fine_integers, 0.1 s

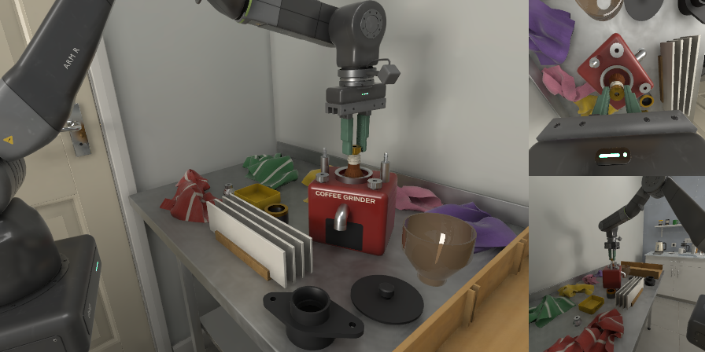R 695 -24 206, 0 0 -100, -99 -10 0, 25. Base. Camera 306 -564 396, 31 88 -35, 93 -36 -7
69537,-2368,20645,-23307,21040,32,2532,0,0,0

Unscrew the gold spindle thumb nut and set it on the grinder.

69493,-2325,20645,-27896,14432,52,1576,7,3,1
